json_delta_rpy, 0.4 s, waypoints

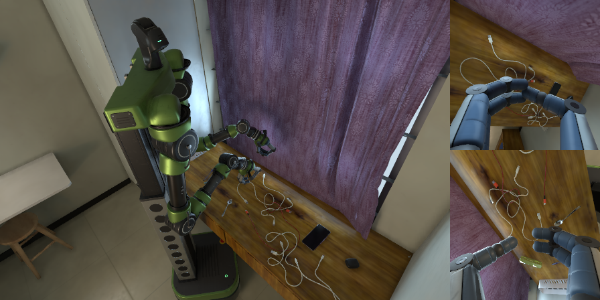R 373 11 288, 20 15 -97, -95 -22 -23, 21, tips 0 -20 129, 12 19 131, -12 19 131. L 506 155 319, 35 -6 -93, 77 -55 33, 0, tips 0 4 128, 12 -4 130, -12 -4 130. Base. Camera 226 -904 1279, 2 77 -64, 99 -11 -9

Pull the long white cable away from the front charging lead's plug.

{"right": {"position": {"x": -0.6, "y": -0.4, "z": 0.6}, "rotation": {"roll": -0.1, "pitch": 0.2, "yaw": -0.2}, "thumb": {"thumb_x": 0.0, "thumb_y": -0.2, "thumb_z": 0.1}, "index": {"index_x": 0.0, "index_y": 0.0, "index_z": 0.1}, "middle": {"middle_x": 0.0, "middle_y": 0.0, "middle_z": 0.1}}, "left": {"position": {"x": -0.6, "y": 0.0, "z": 0.3}, "grip": 0.01, "thumb": {"thumb_x": 0.0, "thumb_y": 0.9, "thumb_z": -0.1}, "index": {"index_x": 0.0, "index_y": 0.7, "index_z": -0.4}, "middle": {"middle_x": 0.0, "middle_y": 0.7, "middle_z": -0.4}}, "base": {"forward": 74.0, "left": -99.4, "turn_left": -4.9}}
